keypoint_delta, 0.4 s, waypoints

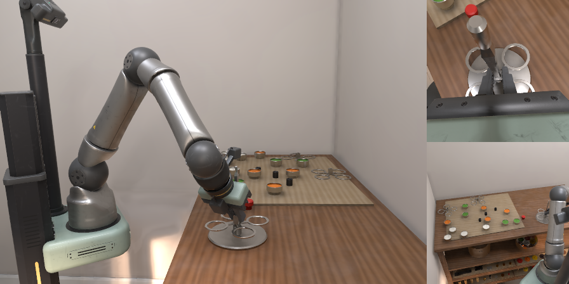R 50 349 813, 33 79 52, 84 0 -54, 15. Base. Camera 406, -1 19 98, 100 3 0

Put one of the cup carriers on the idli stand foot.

R500506500490499506510499493 B500500500
